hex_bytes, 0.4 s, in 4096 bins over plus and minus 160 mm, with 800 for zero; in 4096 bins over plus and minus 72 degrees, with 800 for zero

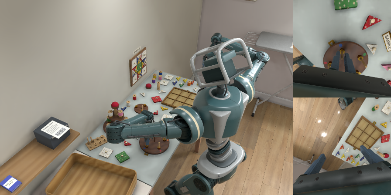R 446 938 1561, 0 100 0, -96 -1 -27, 110. L -7 1179 1082, 0 100 0, -27 0 96, 15. Base. Camera 1241, 0 61 79, 100 1 0

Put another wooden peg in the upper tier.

80080080080080080000086E80B70680480D7F9DC1800800800
